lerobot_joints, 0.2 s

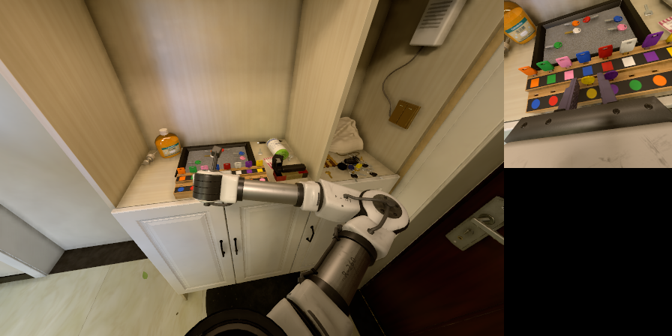R joints 67 93 -79 140 -133 82 79, 727 12 64, 82 -3 -58, -5 -100 -1, 34. Torso joints 688. Base. Head -12 38. Camera 254 -18 459, 77 -17 -61, -21 -98 0
{"j1.pos": 66.6, "j2.pos": 92.7, "j3.pos": -79.5, "j4.pos": 140.3, "j5.pos": -133.5, "j6.pos": 81.8, "j7.pos": 79.2, "grip.pos": 31, "t1.pos": 688.3, "forward.pos": 0.0, "left.pos": 0.0, "turn_left.pos": 0.0, "pan.pos": -12.1, "tilt.pos": 37.9}

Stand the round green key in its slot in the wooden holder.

{"j1.pos": 64.2, "j2.pos": 96.0, "j3.pos": -73.1, "j4.pos": 133.5, "j5.pos": -117.4, "j6.pos": 84.0, "j7.pos": 73.5, "grip.pos": 31, "t1.pos": 688.1, "forward.pos": 0.0, "left.pos": 0.0, "turn_left.pos": 0.0, "pan.pos": -12.2, "tilt.pos": 37.9}
